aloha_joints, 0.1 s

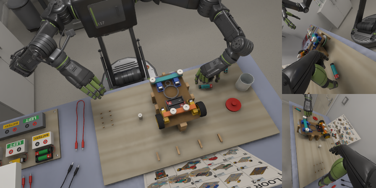R joints 84 39 -48 101 83 -93 12, 491 -137 1060, 0 0 -100, 71 70 0, 96, tips 15 -12 123, 21 106 124, 4 106 125, -13 107 122, -28 104 102. L joints 77 56 -68 62 117 -89 -101, 530 365 884, 23 -5 -97, 21 98 0, 54, tips 15 0 124, 15 -94 125, 6 -43 74, -10 -40 66, -22 -39 59. Torso joints 328. Base. Camera 930 26 1712, -46 2 -89, 26 96 -11
[1.339, 0.985, -1.178, 1.088, 2.040, -1.561, -1.762, 0.56, 0.015, 0.000, 0.124, 0.015, -0.094, 0.125, 0.006, -0.043, 0.074, -0.010, -0.040, 0.066, -0.022, -0.039, 0.059, 1.469, 0.689, -0.833, 1.756, 1.452, -1.620, 0.213, 1.00, 0.015, -0.012, 0.123, 0.021, 0.106, 0.124, 0.004, 0.106, 0.125, -0.013, 0.107, 0.122, -0.028, 0.104, 0.102, 0.328, 0.000, 0.000, 0.000]

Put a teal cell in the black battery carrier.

[1.329, 0.978, -1.178, 1.073, 2.037, -1.556, -1.776, 0.56, 0.015, 0.001, 0.124, 0.015, -0.094, 0.125, 0.006, -0.043, 0.074, -0.010, -0.040, 0.066, -0.021, -0.039, 0.059, 1.469, 0.688, -0.833, 1.756, 1.452, -1.620, 0.213, 1.00, 0.015, -0.012, 0.123, 0.021, 0.106, 0.124, 0.004, 0.106, 0.125, -0.012, 0.107, 0.122, -0.028, 0.104, 0.102, 0.328, 0.000, 0.000, 0.000]
